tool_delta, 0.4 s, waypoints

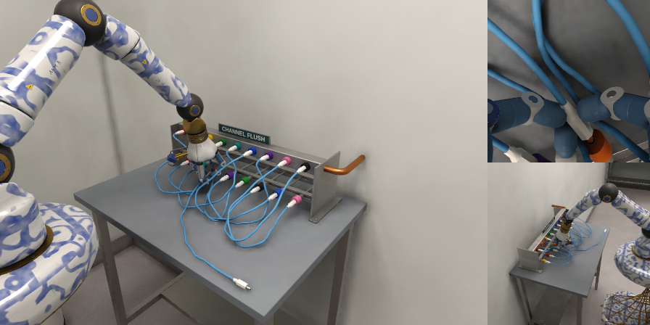R -111 476 938, 15 97 19, 14 -21 97, 9, tips 0 -10 131, 15 7 133, -10 3 130. Base. Camera 511, 0 41 91, 100 0 0

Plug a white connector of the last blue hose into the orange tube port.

R498504497500499500491t500503498i491495495m504500498 B500500500
